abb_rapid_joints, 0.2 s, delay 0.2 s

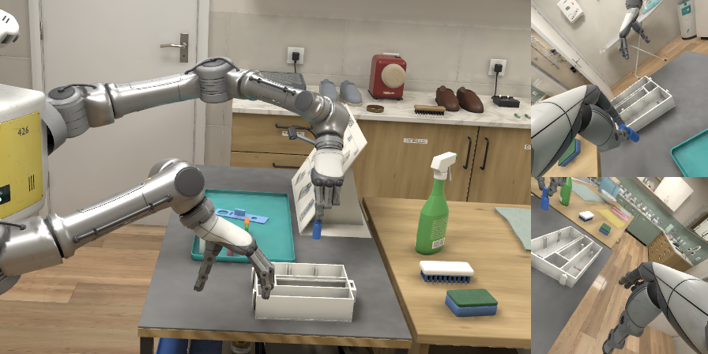R joints 73 43 -49 85 -118 75 -149, 711 -63 134, 2 1 -100, 93 37 2, 104, tips 9 -10 133, 25 112 135, 7 113 135, -11 113 131. L joints 89 66 -83 74 131 -59 -47, 746 310 153, 2 -5 -100, -43 90 -5, 0, tips 17 -38 133, 18 -61 135, 7 -48 68, -11 -46 60. Torso joints 646. Base. Camera 1211 -1119 760, -37 87 -33, 91 41 6
T_ROB_R: MoveAbsJ [73.4,42.7,-48.5,84.9,-118.2,74.7,-149.4], vmax, fine, tool0;
T_ROB_R: g_MoveTo 103.7;
T_ROB_R: Set_thumb [8.8,-10.0,133.1];
T_ROB_R: Set_index [24.9,112.3,134.9];
T_ROB_R: Set_middle [6.5,112.7,135.3];
T_ROB_R: Set_ring [-11.4,113.1,131.3];
T_ROB_L: MoveAbsJ [89.4,65.7,-82.8,73.6,131.4,-58.9,-47.1], vmax, fine, tool0;
T_ROB_L: g_MoveTo 0.0;
T_ROB_L: Set_thumb [16.6,-38.4,133.3];
T_ROB_L: Set_index [17.7,-61.1,134.9];
T_ROB_L: Set_middle [7.1,-48.2,68.3];
T_ROB_L: Set_ring [-11.1,-46.3,60.1];
Set_torso [645.5];
Set_base [0.0,0.0,0.0];

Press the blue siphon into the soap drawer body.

T_ROB_R: MoveAbsJ [73.4,42.7,-48.5,85.0,-118.2,74.7,-149.4], vmax, fine, tool0;
T_ROB_R: Set_thumb [8.8,-9.9,133.1];
T_ROB_R: Set_index [24.9,112.2,134.9];
T_ROB_R: Set_ring [-11.4,113.0,131.4];
T_ROB_L: MoveAbsJ [91.3,51.9,-82.7,61.6,128.7,-58.2,-44.2], vmax, fine, tool0;
T_ROB_L: g_MoveTo 0.3;
T_ROB_L: Set_thumb [21.6,-77.4,112.3];
T_ROB_L: Set_index [25.6,-22.0,110.9];
T_ROB_L: Set_middle [7.0,-48.2,68.1];
T_ROB_L: Set_ring [-11.0,-45.7,60.2];
